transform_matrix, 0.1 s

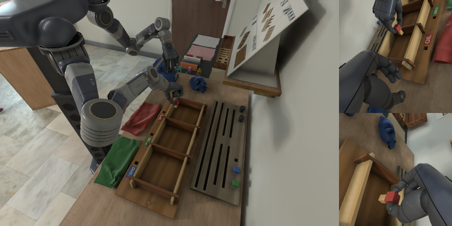R 454 -126 145, 30 -18 -94, 62 79 5, 7, tips 15 32 124, 15 63 125, 7 45 63, -10 42 56, -22 42 51. L 425 103 183, 1 -5 -100, -35 94 -5, 22, tips 16 -28 125, 24 -65 125, 7 -65 125, -10 -40 66, -21 -39 59. Base. Camera 390 -731 720, 4 68 -74, 100 -4 1
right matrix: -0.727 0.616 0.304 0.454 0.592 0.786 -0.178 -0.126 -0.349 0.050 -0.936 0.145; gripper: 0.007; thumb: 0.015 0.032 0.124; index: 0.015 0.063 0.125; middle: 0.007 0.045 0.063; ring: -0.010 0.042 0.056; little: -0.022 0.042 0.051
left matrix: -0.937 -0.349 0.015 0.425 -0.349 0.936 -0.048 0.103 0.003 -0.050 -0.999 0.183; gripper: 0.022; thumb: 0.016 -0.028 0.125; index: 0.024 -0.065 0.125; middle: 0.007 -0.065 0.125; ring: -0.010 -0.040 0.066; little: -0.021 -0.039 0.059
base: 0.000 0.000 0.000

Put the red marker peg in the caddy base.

right matrix: -0.796 0.516 0.317 0.426 0.501 0.855 -0.134 -0.105 -0.340 0.053 -0.939 0.140; gripper: 0.000; thumb: 0.017 0.050 0.117; index: 0.018 0.045 0.118; middle: 0.007 0.044 0.063; ring: -0.010 0.042 0.057; little: -0.022 0.042 0.050
left little: -0.021 -0.039 0.060
